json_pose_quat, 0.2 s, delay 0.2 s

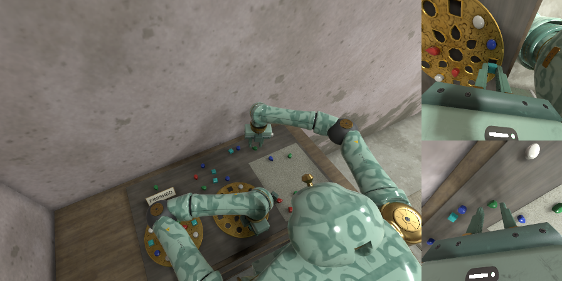R 636 -156 52, 0 1 -100, -42 -91 -1, 36. L 322 43 65, 0 0 -100, -100 -1 0, 18. Base. Camera 130 231 928, 57 -19 -80, -40 -91 -6
{"right": {"position": [0.636, -0.156, 0.052], "rotation": [0.005, -0.976, 0.218, -0.001], "gripper": 0.036}, "left": {"position": [0.322, 0.043, 0.065], "rotation": [0.000, -0.712, 0.702, 0.001], "gripper": 0.018}, "base": [0.000, 0.000, 0.000]}

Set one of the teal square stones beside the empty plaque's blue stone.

{"right": {"position": [0.635, -0.156, 0.051]}, "left": {"position": [0.321, 0.043, 0.057], "rotation": [0.000, -0.707, 0.707, 0.001], "gripper": 0.000}}
